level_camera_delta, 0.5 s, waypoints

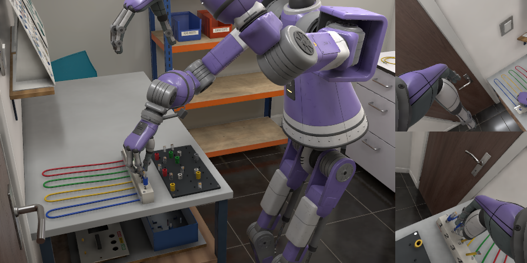R -162 698 1152, 0 100 0, -66 0 -76, 3, tips 14 37 124, 24 54 125, 6 56 124, -10 43 56. L -113 277 968, 0 100 0, 94 0 35, 96, tips 15 12 123, 21 -106 124, 4 -106 125, -13 -107 122. Base. Camera 773, 0 45 89, 100 1 0

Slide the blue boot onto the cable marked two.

R500516500500500500497t502508498i499496499m500496499r500500500 L500500500 B500500500
